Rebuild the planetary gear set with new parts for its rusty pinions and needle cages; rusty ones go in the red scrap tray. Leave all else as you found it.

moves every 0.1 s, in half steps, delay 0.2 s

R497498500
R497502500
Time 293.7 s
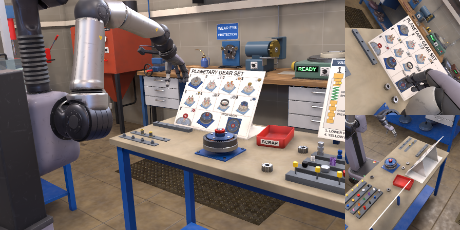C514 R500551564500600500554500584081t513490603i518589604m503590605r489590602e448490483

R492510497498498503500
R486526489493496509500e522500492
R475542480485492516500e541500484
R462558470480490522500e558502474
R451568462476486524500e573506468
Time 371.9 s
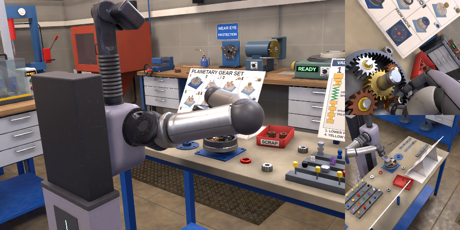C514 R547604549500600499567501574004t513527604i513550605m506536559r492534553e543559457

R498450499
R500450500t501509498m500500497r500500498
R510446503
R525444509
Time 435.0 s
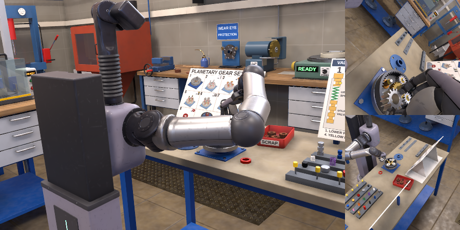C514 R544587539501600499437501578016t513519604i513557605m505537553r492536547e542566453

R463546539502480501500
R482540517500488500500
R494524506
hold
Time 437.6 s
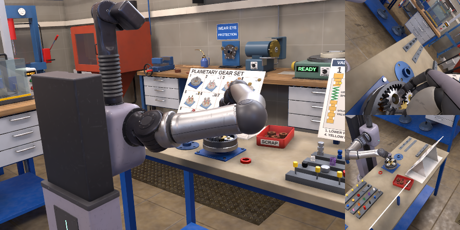C514 R534601550500600499427500568016t513519604i513557605m505537553r492536547e547561463

R495514497520500479500
R496510498516500483500
R496506500510500490500
hold
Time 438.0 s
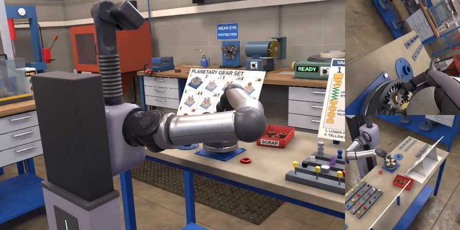C514 R533603549511599511427500568016t513519604i513557605m505537553r492536547e545565458

hold
hold
Rt501511498i501489498
Rt500504499i500496499
Rt500499500i500501500
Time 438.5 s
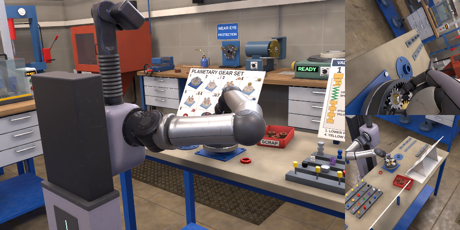C514 R533604550514598514427500568016t513519604i513557605m505537553r492536547e544566456

Rt500498500i500502500
Rt500497500i500503500
R499498502t500496500i500504500
Rt500496500i500505500m500499504r500499504
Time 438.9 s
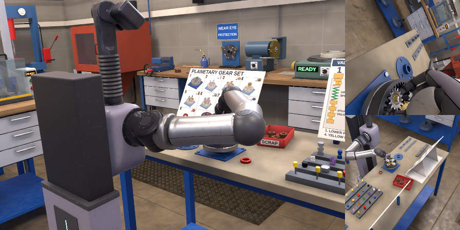C514 R533604550514598514427500568019t513517604i513559605m505537553r492536547e544566456

Rt500498500m500500505
Rm500500505r500499504
Rm500500505r500499504
Rr500499504
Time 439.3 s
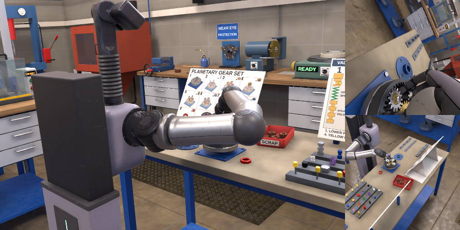C514 R533604550514598514427500568025t513513604i513564605m505537556r492535550e544566456

Rm500500503r500499503
R500496500499500502500
R499484502495500504500
R499468502491500509500
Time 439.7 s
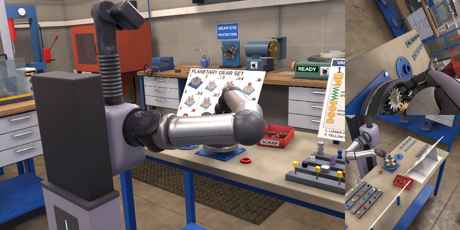C514 R533604550514598514427500568025t513513604i513565605m505537561r492534555e544566456

R501450503486500513500
R501440503482500517500
R501444503482500517500
R500454504483500514500
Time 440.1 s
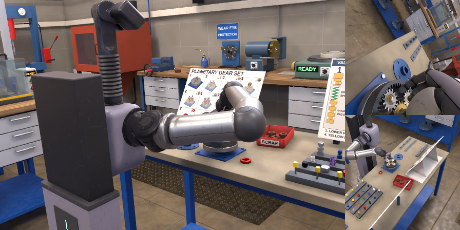C514 R533600550509599510427500568025t513513604i513565605m505537562r492534555e545564458

R500470504
hold
hold
hold
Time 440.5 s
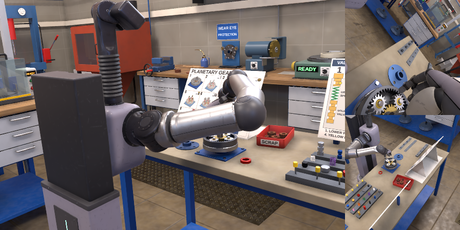C514 R534592550501600500427500568025t513513604i513565605m505537562r492534555e546558463

hold
Ri500501500m500500501
Rt500495501i501507501m500500510
Rt500486501i503515501m499510528
Rt500480499i505521499m499535539
Rt500482498i505514498m500546531
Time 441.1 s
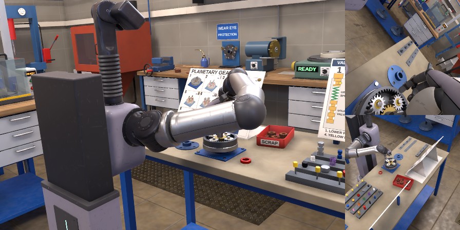C514 R534591550501600500427501568027t513512605i513567606m505536565r492534555e546558464

Ri504509498m501541514
Rm501524502
hold
hold
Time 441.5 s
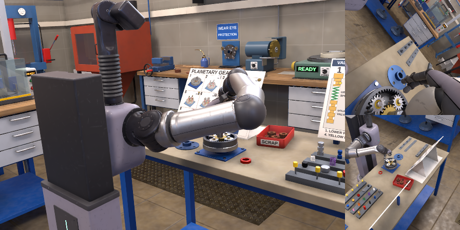C514 R534591550501600500427501568080t513491604i519587605m504579606r492534555e546558464

hold
R493484505t500508501i500492501m501491500
R487472511500502500500t500511501i500488501m501488500
R478470524500512500500t500515501i500487500m500488500
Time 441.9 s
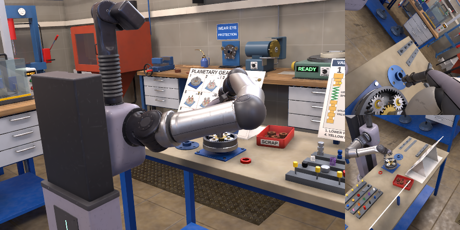C514 R534591550501600500427501568081t513490603i520589604m505589605r492534555e546558464

R468480538500522500500t500512500i500489500m500488500e502482517
R455492553500532500500t500504500i500499500m500498500e504478527
R444500565500538500500t500509500i500496500m500494500r500500499e503470536
R438510573500542500500t500502500i500499500m500499500r500500501
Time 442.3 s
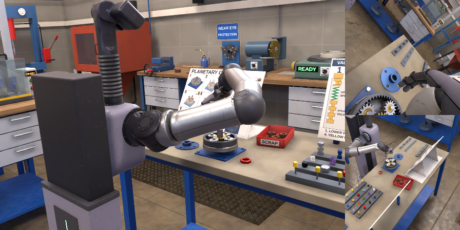C514 R530587554501600500433501574055t513506605i520573605m505573605r492534555e546555466

R438516573502544501500t500507500i500496500m500496500r499500500
R439526572502544501500t500499500r500500501
R442534566503544499500t500504500i500498500m500497500
R449538557501544498500t500498500m500499500
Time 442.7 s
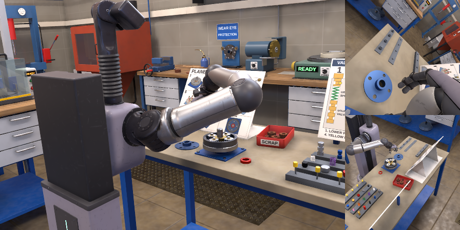C514 R520589566500600499453501588047t513511605i520571605m505571605r491534555e546549473

R459540546500544500500e480450553
R467552537502540501500m500501500e480458555
R471564532502536501500e478462558
R479564523502530501500t500499500e480468553
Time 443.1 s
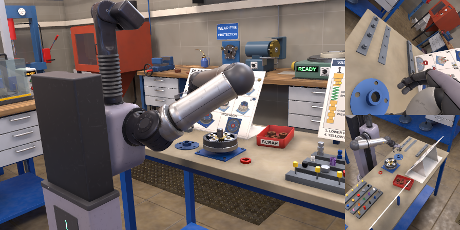C514 R512595575501600499477501597047t513510605i520569605m505569605r492534556e543539483

R486552513500522500500e485480540
R494532506
R497516501500506500500
hold
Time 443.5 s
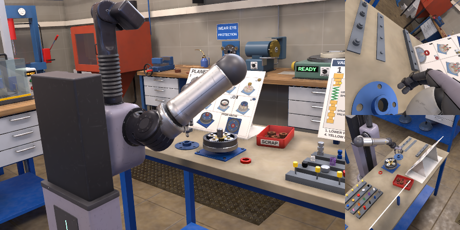C514 R509605579500600499494501600048t513509605i520569605m505570605r492534556e540534492

hold
hold
R499508502
R499520502
R497530501
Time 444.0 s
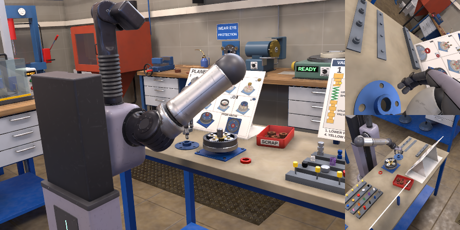C514 R508607579500600499495501600048t513509605i520569605m505570605r492534556e540534494

R497534501
R497532501
R498530499
hold
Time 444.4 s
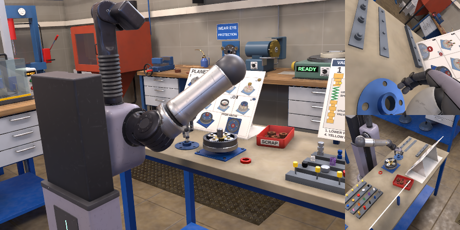C514 R509611579500600499495501600048t513509605i520569605m505570605r492534556e540534496

R498510499
hold
hold
hold
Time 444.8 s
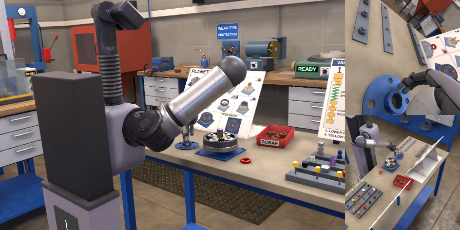C514 R509615579500600499495501600048t513509605i520569605m505570605r492534556e541536497

Rt500504500i500496500m500496500
Ri500495500m500495500
Rt500505500i500495500m500495500
Rt500504500i500495500m500495500
Rt500504500i500495500m500495500
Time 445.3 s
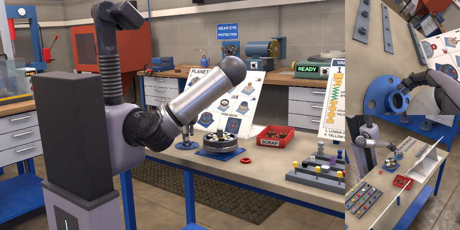C514 R508615579500600499495501600041t513512605i520565605m505566605r492534556e541536497

Rt500504500i500495500m500495500
Rt500504500m500494500
Rt500502500i500500499m500500499
Rt500508498i500496499m500496498r500500499
Rt501516496i499492498m500493497r500500497
R499496502t502522494i499488498m500489497
R499478502
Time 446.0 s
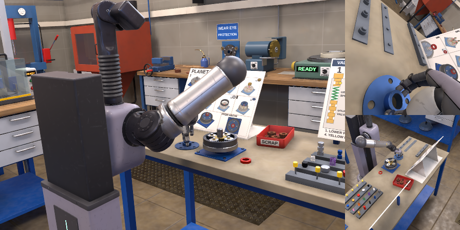C514 R508615579500600499495501600031t513517605i520561605m505561605r492534555e541536497

R499454502r500500498
R497422501r500500498
R498398499i498489497r500500498e486478458
R502384496e492486452
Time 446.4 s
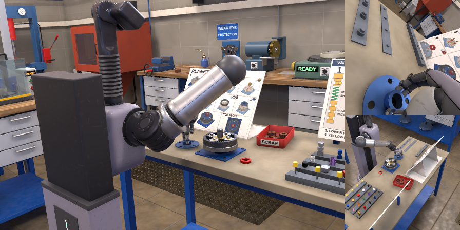C514 R509612579500600499495501600029t513518604i520559605m506559605r492534552e540535496

R510386490r500500498e496496448
R537410470500500500500e507518431
R568440446
R593468428r500501498
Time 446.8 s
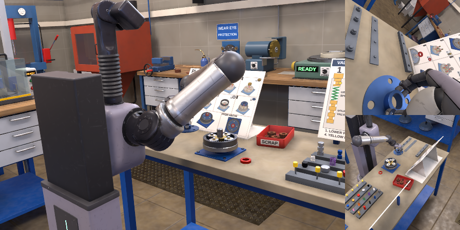C514 R509595578500600499495501600029t513518604i520559605m506559605r492534550e538532488

R604486420
R604496420
R598500423
R576506439r499501499
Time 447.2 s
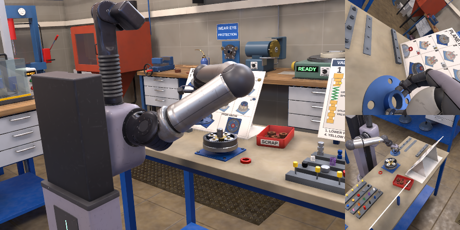C514 R523587568500600500495500600029t513518604i520559605m506559605r492535548e542541472

R553512456
R528510477
R512506491
hold
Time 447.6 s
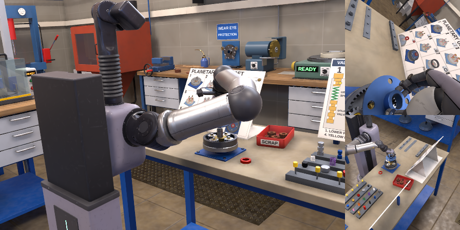C514 R538588557500600500495500600029t513518604i520559605m506559605r491536547e543552460

hold
hold
R498506504
R498512504
R498518504
